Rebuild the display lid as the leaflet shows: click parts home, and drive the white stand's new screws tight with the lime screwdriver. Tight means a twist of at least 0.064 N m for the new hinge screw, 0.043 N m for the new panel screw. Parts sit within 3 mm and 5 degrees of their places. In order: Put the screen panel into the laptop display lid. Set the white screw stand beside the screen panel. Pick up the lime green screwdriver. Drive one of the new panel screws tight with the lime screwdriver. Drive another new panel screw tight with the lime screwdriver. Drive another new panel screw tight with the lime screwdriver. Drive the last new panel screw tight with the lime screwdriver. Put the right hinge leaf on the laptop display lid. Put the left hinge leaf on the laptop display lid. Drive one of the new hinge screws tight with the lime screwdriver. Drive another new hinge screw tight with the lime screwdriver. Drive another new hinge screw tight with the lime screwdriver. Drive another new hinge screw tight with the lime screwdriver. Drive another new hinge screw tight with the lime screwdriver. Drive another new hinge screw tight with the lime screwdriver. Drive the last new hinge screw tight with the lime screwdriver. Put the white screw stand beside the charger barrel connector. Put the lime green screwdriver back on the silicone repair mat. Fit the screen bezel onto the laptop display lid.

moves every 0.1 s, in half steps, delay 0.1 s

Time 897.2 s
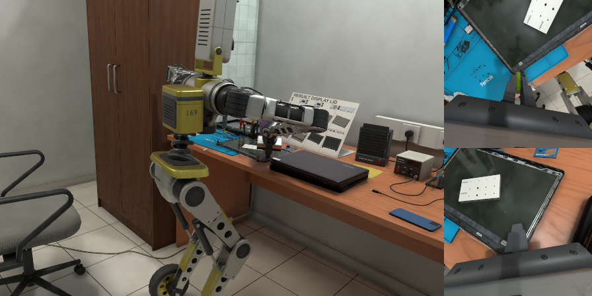C517 R561640683507578563599502487000e590574589 L507617726498600502490502401010e439553744

L500498500501406498500
L499498502503384499500
L499500502503380499500e498496499
L500500500503380497500
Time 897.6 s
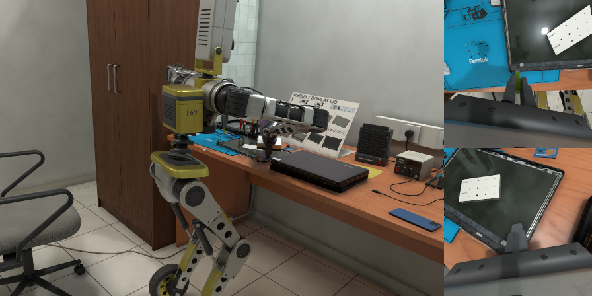C517 R561640683507578563599502487000e590573589 L506617726498600502563503422010e439553744

L500500500503380497500
L498500499503380499500
L499500502501380498500
L500500500503378497500e498498499
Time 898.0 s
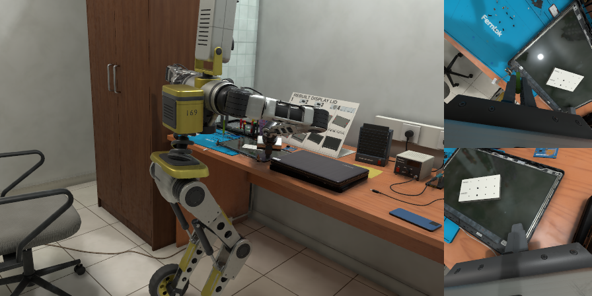C517 R561640683507578563599502487000e590573589 L506616726498600502600502500010e438554744

L498502499503378497500
L500500500503380499500
L500500500501380498500
L501500498503380499500e500494500
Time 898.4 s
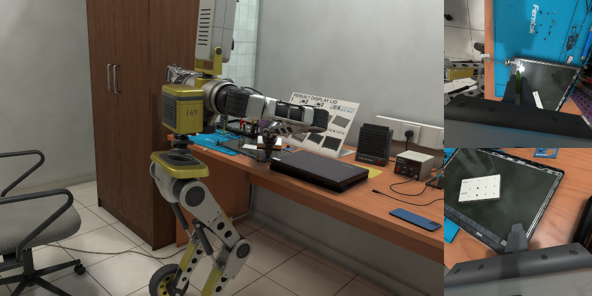C517 R561640683507578563599502487000e590573589 L506616726498600501562500579010e438554744

L501500498503380497500
L501500498503380497500
L498502499503378499500
L500500500503378499500
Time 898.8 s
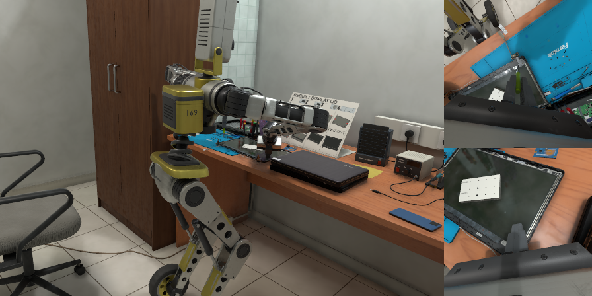C517 R561640683507578563599502487000e590573589 L506617726498600502476498597010e438553744

L502500501503380499500e502494501
L502500501503380499500
L503500499503380499500
L501500498503380499500
